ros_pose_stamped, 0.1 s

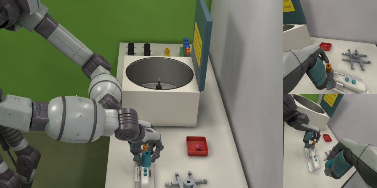R 806 -251 195, 0 1 -100, 50 86 0, 30, tips 22 29 153, 30 78 154, 6 80 155. L 764 -88 93, 34 -29 -89, -62 -78 2, 23, tips 24 -28 133, 25 -89 135, 9 -54 93. Base. Camera 1110 -1410 1215, -23 82 -53, 96 29 3
right_pose: {position: {x: 0.8064, y: -0.2512, z: 0.1953}, orientation: {x: -0.261, y: -0.965, z: -0.003, w: 0.002}}
right_gripper: {position: 0.0299}
right_thumb: {thumb_x: 0.0216, thumb_y: 0.0288, thumb_z: 0.1530}
right_index: {index_x: 0.0296, index_y: 0.0782, index_z: 0.1538}
right_middle: {middle_x: 0.0056, middle_y: 0.0800, middle_z: 0.1547}
left_pose: {position: {x: 0.7643, y: -0.0885, z: 0.0935}, orientation: {x: 0.919, y: -0.320, z: 0.215, w: 0.085}}
left_gripper: {position: 0.0235}
left_thumb: {thumb_x: 0.0241, thumb_y: -0.0277, thumb_z: 0.1334}
left_index: {index_x: 0.0248, index_y: -0.0892, index_z: 0.1349}
left_middle: {middle_x: 0.0086, middle_y: -0.0539, middle_z: 0.0927}
base: {forward: 0.0000, left: 0.0000, turn_left: 0.000}

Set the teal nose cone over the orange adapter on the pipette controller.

right_pose: {position: {x: 0.8066, y: -0.2515, z: 0.1954}, orientation: {x: -0.193, y: -0.981, z: -0.003, w: 0.002}}
right_gripper: {position: 0.0146}
right_thumb: {thumb_x: 0.0205, thumb_y: 0.0407, thumb_z: 0.1499}
right_index: {index_x: 0.0291, index_y: 0.0756, index_z: 0.1538}
right_middle: {middle_x: 0.0067, middle_y: 0.0712, middle_z: 0.1518}
left_pose: {position: {x: 0.7574, y: -0.0826, z: 0.1005}, orientation: {x: 0.919, y: -0.320, z: 0.215, w: 0.085}}
left_gripper: {position: 0.0236}
left_thumb: {thumb_x: 0.0241, thumb_y: -0.0275, thumb_z: 0.1336}
left_index: {index_x: 0.0248, index_y: -0.0893, index_z: 0.1348}
left_middle: {middle_x: 0.0086, middle_y: -0.0540, middle_z: 0.0919}
